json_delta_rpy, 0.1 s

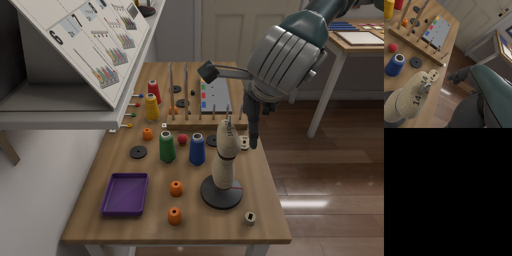R 418 -295 256, -5 -1 -100, 5 -100 1, 96, tips 15 -12 123, 24 105 124, 7 106 125, -10 40 66, -21 39 59. Base. Camera 475 139 591, 13 -76 -63, -99 -16 -1

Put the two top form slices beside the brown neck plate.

{"arm": {"position": {"x": 12.7, "y": 0.9, "z": 9.2}, "rotation": {"roll": 0.1, "pitch": -0.4, "yaw": 2.6}}}
